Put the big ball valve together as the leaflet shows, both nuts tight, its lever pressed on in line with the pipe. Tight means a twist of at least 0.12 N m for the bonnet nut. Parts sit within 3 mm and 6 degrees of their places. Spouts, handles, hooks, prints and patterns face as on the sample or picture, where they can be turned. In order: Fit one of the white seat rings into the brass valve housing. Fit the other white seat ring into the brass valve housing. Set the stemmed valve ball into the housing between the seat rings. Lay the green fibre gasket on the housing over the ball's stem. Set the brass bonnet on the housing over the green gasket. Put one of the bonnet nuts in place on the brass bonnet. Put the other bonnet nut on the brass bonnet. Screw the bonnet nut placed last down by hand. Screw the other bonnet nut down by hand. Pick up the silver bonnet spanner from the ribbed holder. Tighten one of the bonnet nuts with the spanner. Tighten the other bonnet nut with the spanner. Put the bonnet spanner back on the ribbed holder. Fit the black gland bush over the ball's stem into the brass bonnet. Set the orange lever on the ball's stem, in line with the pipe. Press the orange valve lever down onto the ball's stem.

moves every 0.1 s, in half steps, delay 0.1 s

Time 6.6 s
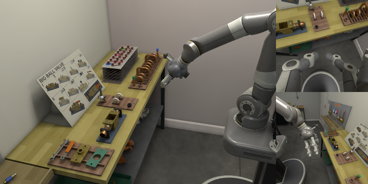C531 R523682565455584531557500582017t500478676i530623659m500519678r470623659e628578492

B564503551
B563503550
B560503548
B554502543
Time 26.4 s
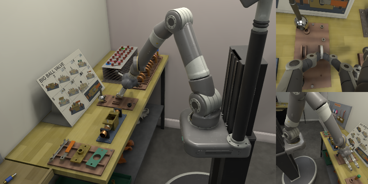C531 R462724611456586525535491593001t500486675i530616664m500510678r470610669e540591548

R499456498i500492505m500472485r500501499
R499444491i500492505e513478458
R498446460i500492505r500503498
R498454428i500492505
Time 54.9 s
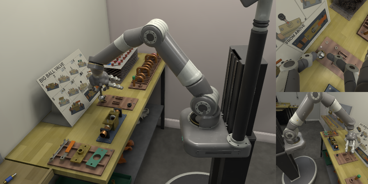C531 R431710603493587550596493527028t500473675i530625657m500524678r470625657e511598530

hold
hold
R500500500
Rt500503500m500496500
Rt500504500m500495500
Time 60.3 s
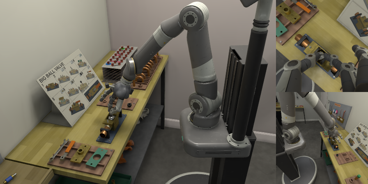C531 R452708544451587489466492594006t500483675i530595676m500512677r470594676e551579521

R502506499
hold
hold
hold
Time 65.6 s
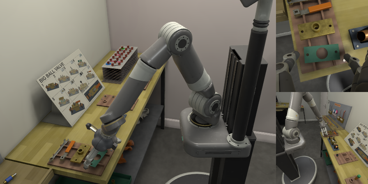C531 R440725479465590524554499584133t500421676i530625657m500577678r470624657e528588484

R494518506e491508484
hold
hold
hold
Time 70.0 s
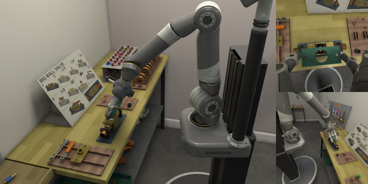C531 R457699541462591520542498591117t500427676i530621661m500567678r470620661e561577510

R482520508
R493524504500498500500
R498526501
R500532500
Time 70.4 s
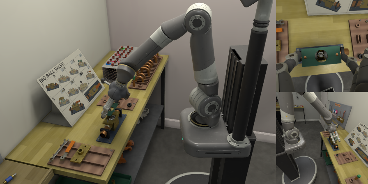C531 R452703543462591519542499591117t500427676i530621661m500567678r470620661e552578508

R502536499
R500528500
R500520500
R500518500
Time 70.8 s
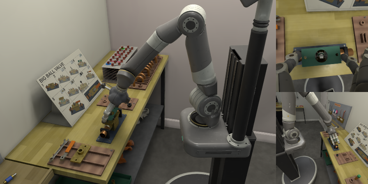C531 R452710543462591519542499591117t500427676i530621661m500567678r470620661e546579507

R500520500
R500520500
R502518499
hold
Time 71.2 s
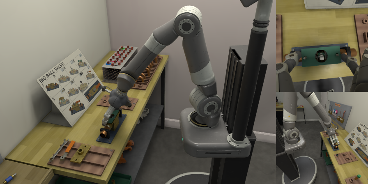C531 R452715543462591519542499591117t500427676i530621661m500567678r470620661e542580507

R500502500
hold
hold
Rt500501500i500501499m500499500r500502499
R500498500t500499500i500501500m500500501r500501500
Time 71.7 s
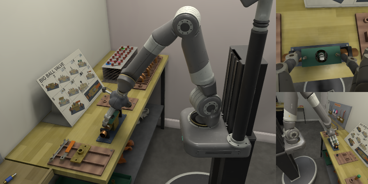C531 R452716543462591519542499591117t500427676i530621661m500567678r470620661e541580507

Rt500498500m500502500
R500496500t500497500i500501499m500503500
R500488500t500496500i500500501m500504500r500499501
R500476500t500493500i500502499m500509500r500502499
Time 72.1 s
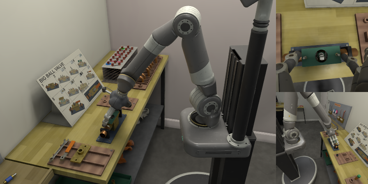C531 R452715543462591519541499591120t500426676i530620661m500569678r470620661e542580507

R500454500t500496500i500502498m500507500r500503497
R499432498i500503497r500504496
R496418489
R488418475500498500500i500502498r500505496
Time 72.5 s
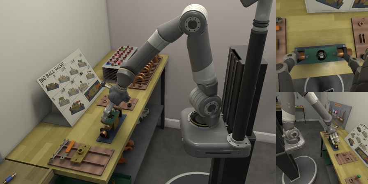C531 R452705543462591519541499591133t500420675i530622659m500577678r470620661e550578508

R475450448500492500500
R464488421500488500500
R457512409499488498500
R459522408500488500500
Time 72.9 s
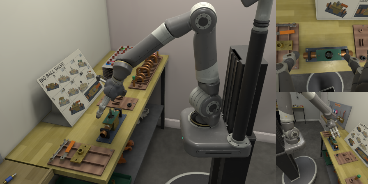C531 R447694532461590517537499593133t500420675i530624657m500577678r470624658e556577508

R460524410500488500500
R460524410500488500500
R460522410500488500500
R463524411500488500500
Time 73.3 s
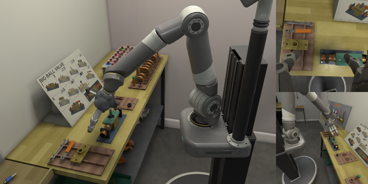C531 R438699512460591514529498596134t500420675i530624657m500577678r470625657e546579501

R462526413498488501500
R461530416498488501500
R468540428499490503500
R477550448499492503500
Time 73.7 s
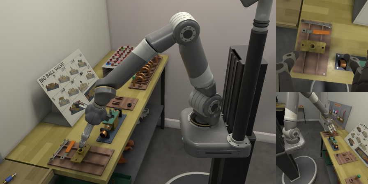C531 R429705492460591510520498598134t500420675i530624657m500577678r470625657e535583493

R489544472
R496530493
R500514500
R501504502
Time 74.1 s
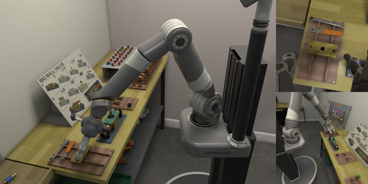C531 R425714485459591509517498599134t500420675i530624657m500577678r470625657e528587488

hold
hold
R497508502
R492518502
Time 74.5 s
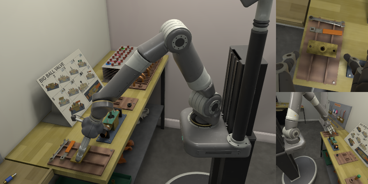C531 R425715485458590508516499599134t500420675i530624657m500577678r470625657e528587488

R486530503
R480538505
R481538506
R484532504
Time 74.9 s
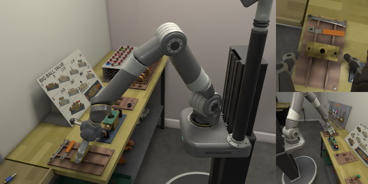C531 R422721486458591508516498599134t500420675i530624657m500577678r470625657e522591486

R489524502500498500500
R492516502
R497508502500500500500
hold
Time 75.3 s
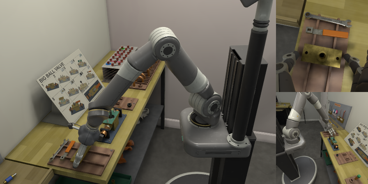C531 R419727486459591508516498599134t500420675i530624657m500577678r470625657e517594485

hold
hold
Rt500505500m500496500
Rt500512500m500489500
Rt500507502i500498502m500490502r500499501
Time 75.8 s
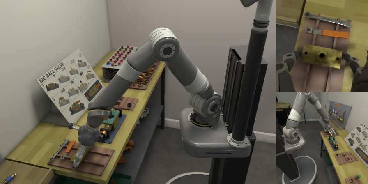C531 R419727486459591508516498599129t500423676i530624657m500575678r470625657e517594485

Rt500500501i500501500m500498500r500500499
Rt500496500m500498500
Rt500508501i500497503m500482500r500497503
Rt500520502i500494506m500466499r500495504
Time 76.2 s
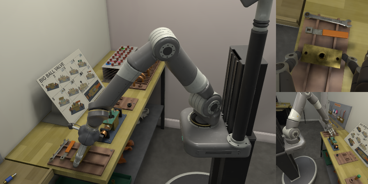C531 R419727486459591508516498599120t500425676i530624657m500569678r470624657e517594485

Rt500526501i500491507m500460497r500493506
R500498500t500523501i500492507m500465498r500490508
R500488500t500524500i500492506r500493505
R500474500t500521500i500492505m500469498r500496503
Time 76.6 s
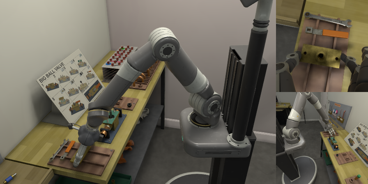C531 R419727486459591508516498599113t500428677i530615665m500564679r470611668e517594485

R500446500t500517501i500492505m500474499
R503426505t500514501i500492505m500478499r500501499
R511422531t500512501i500492505m500481500
R520432562t500510501i500493504m500484500
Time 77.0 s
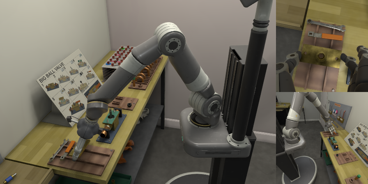C531 R420715487458591508516498599114t500428676i530604672m500565678r470608670e523590488

R525448585t500509501i500496502m500486500r500497502
R527462591t500508501m500488500r500495503
R529470591t500507501i500498501m500488500
R530472593t500508501m500486500r500498501
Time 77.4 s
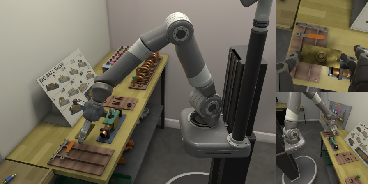C531 R426706506458591508516499599114t500428676i530599675m500565678r470605672e532584498

R529472594t500514502i500500499m500478500
R529472594t500524501i500501499m500466498
R529470594t500528501i500499500m500459496r500499500
R530472593i500498501m500458496
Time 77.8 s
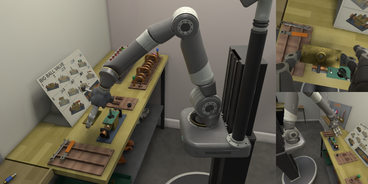C531 R432700527458591508516499599113t500428676i530598675m500565678r470603673e540581507

R528476585i500497501r500497501
R524482574t500528500r500496502
R515494551i500498501r500495502
R509506527r500495502
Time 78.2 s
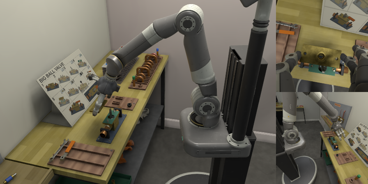C531 R438696545458591508516499599113t500428676i530595676m500564678r470600674e545580511

R503506510
hold
hold
hold
Ri500509496r500508496
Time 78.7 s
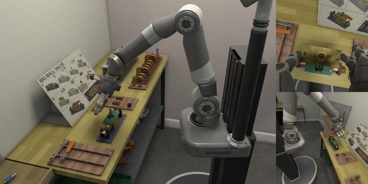C531 R439698547459591508516498599112t500428677i530595676m500564678r470596676e544580512

Ri500514493r500514492
Ri500514492r500514492
Ri500513491r500513491
Ri500513491r500513491
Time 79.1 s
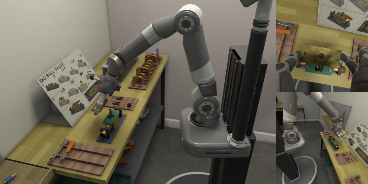C531 R439698547459591508516498599112t500428677i530609669m500564678r470609668e544580512

Ri500513490r500511492
Ri500511491r500507494
Rr500506495
hold
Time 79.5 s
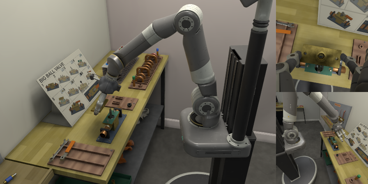C531 R439698547459591508516498599113t500429676i530624658m500564678r470621659e544580512

hold
R512498497
R525500495
R537500492500502500500
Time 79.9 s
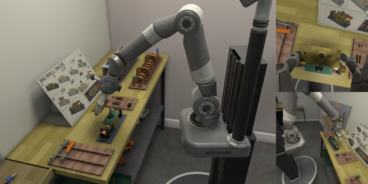C531 R440698546459591508516498599112t500429676i530626656m500564678r470625656e545580512

R545502490
R547504489
R543506491
R529510495499502498500
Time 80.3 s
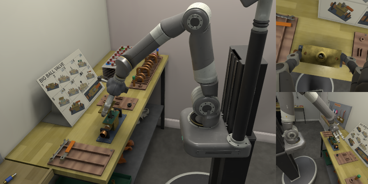C531 R450699544459591509517498599113t500429676i530626656m500564678r470625656e552578511

R514516497
R503518498500500500500
R500520500
R503520501
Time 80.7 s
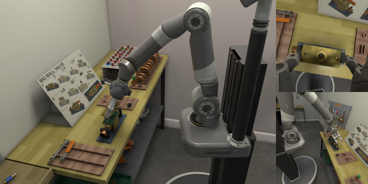C531 R452704543459591509518499598113t500429676i530626656m500564678r470625656e553578511

R503522501
R502518499
R500514500
R500510500
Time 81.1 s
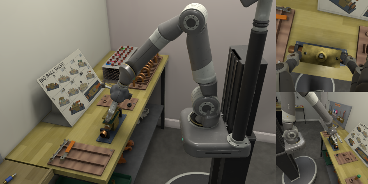C531 R452709543459591509518499598113t500429676i530626656m500564678r470625656e549579512

R502508499
R502502499
hold
hold
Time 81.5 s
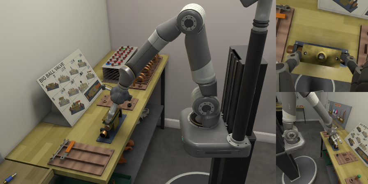C531 R452711543459591509517498598113t500429676i530626656m500564678r470625656e547579512

hold
R502502499
R502508499
R501512502
R501510502
R502504499
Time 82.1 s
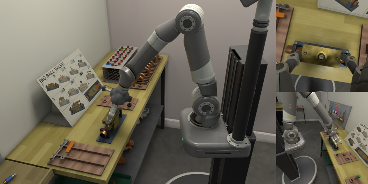C531 R452713544459591509517498598113t500429676i530626656m500564678r470625656e545580512

hold
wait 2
R500500500t500519501m500461497r500501499
Rt500509503m500482502r500501500
Rt500494504i500499500m500500505
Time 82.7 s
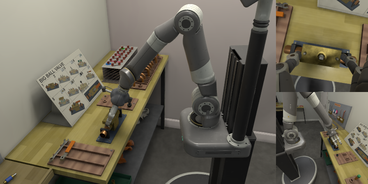C531 R452714544459591509517498598113t500428676i530626656m500564679r470626656e544580513

Rt500486501i500499501m500521501r500499501
Rt500482499m500521499
Rt500489498m500519496
Rt500495499m500510497
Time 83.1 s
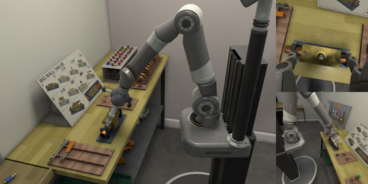C531 R452714543459591509517498598148t500412678i530625656m500583680r470625656e544580513

Rt500496498
Rt500497498
R500492500t500506499m500492500
R500480500t500511500m500488500
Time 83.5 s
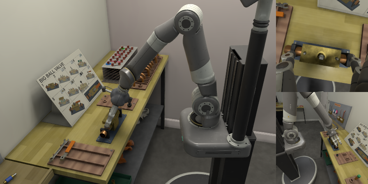C531 R452714543459591509517499598152t500409676i530625657m500589678r470625657e544580513

R499462503t500511500m500489500
R498442508499504498500t500509499m500490499
R491448533495514496500t500507499m500489499
R481478571492530491500t500506500m500489500
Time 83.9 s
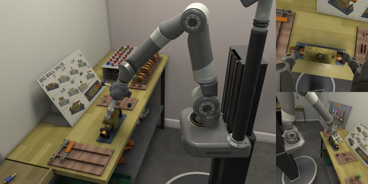C531 R452704545460591509520499598127t500422676i530625657m500573678r470625657e550578511

R472504597489542488500t500507500m500488500
R470512605488544486500t500508500m500487500
R474512603489544488500t500508500m500488500
R472514604489544488500t500508499m500488500
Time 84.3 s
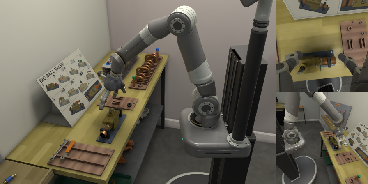C531 R447705566472595511549505587104t500430676i530625657m500558678r470625657e538582515

R472514604489542488500t500509500m500488496e419542540
R472514604490542487500t500509500m500488491e420548546
R474512603491542489500t500510500m500487484e420556546
R471512602490544490500t500510500m500488487
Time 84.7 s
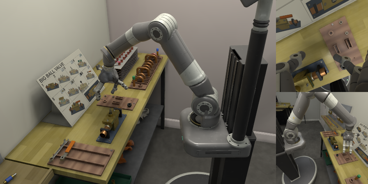C531 R441708589485598509576505565078t500440676i530625657m500541671r470625657e519591524

R473514601490542490500t500510500m500489492
R473516601490540490500t500511494m500490497
R475524593490538490500t500512489m500489499
R479538579492534491500t500512485m500494500
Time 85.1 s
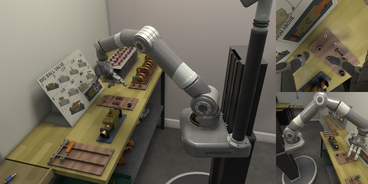C531 R436711611496600504593502537051t500453673i530625657m500527660r470625657e502608537

R484544557495524496500t500513487m500495500
R493538527497510499500t500510492m500496500
R497524506t500507497
R497510499t500505500
